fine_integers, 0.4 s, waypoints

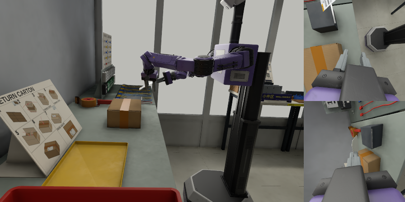R 548 -89 205, 93 10 -34, -34 -3 -94, 0. L 566 123 194, -12 -41 -91, -96 26 1, 40. Base. Camera 519 1371 438, 3 -97 -25, -100 -4 5
54810,-8859,20494,-15202,13722,-9568,25,56588,12305,19384,16811,-21995,3652,4000,0,0,0

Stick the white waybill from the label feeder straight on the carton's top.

54960,-8832,20479,-15187,13722,-9585,0,56685,12335,19330,16813,-21989,3645,4000,-12,0,2
